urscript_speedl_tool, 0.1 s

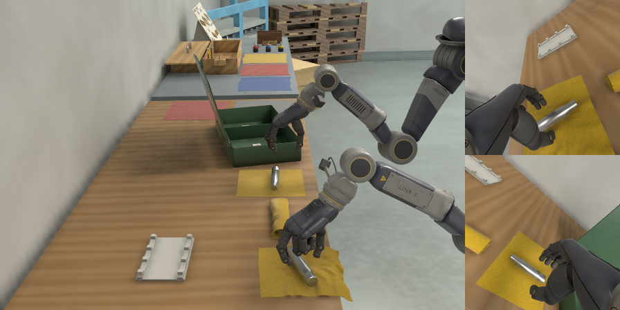R 137 590 1460, 1 100 0, -100 1 6, 50, tips 15 14 124, 21 79 126, 4 79 125, -12 80 122, -28 81 109. L 130 658 999, 0 100 0, 97 -1 25, 50, tips 15 -14 124, 24 -80 126, 6 -79 125, -10 -41 66, -21 -39 59. Base. Camera 1542, -1 38 92, 100 4 0

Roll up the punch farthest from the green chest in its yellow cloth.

speedl(in_tool([0.000, 0.000, 0.000, 0.00, 0.00, 0.00]), a=5) # right
rq_move(122) # right
set_thumb([0.000, 0.000, 0.000]) # right
set_index([0.000, 0.000, 0.000]) # right
set_middle([0.000, 0.000, 0.000]) # right
set_ring([0.000, 0.000, 0.000]) # right
set_little([0.000, 0.000, 0.000]) # right
speedl(in_tool([-0.003, 0.003, 0.044, 0.07, -0.02, -0.09]), a=5) # left
rq_move(121) # left
set_thumb([0.000, 0.000, 0.000]) # left
set_index([0.000, 0.000, 0.000]) # left
set_middle([0.000, 0.000, 0.000]) # left
set_ring([0.000, 0.000, 0.000]) # left
set_little([0.000, 0.000, 0.000]) # left
set_base([0.000, 0.000, 0.00])
